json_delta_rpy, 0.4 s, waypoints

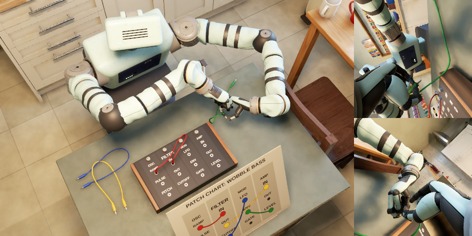R 482 174 183, 11 16 -98, 86 48 17, 12, tips 13 22 104, 12 57 105, 5 36 63. L 492 165 133, 1 -87 -50, 99 9 -12, 1, tips 15 -29 91, 16 -46 91, 6 -38 53. Base. Camera 988 -278 1414, -40 21 -89, 49 87 -2

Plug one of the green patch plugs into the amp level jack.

{"right": {"grip": 0.14, "thumb": {"thumb_x": 0.2, "thumb_y": 0.2, "thumb_z": 0.0}, "index": {"index_x": 0.5, "index_y": 0.3, "index_z": 0.1}, "middle": {"middle_x": -0.1, "middle_y": 0.0, "middle_z": 0.1}}, "left": {"grip": 0.00, "thumb": {"thumb_x": 1.0, "thumb_y": -6.2, "thumb_z": -2.4}, "index": {"index_x": 0.9, "index_y": 5.6, "index_z": -3.4}, "middle": {"middle_x": 0.0, "middle_y": 0.8, "middle_z": 0.5}}, "base": {"forward": 0.0, "left": -0.1, "turn_left": 0.0}}
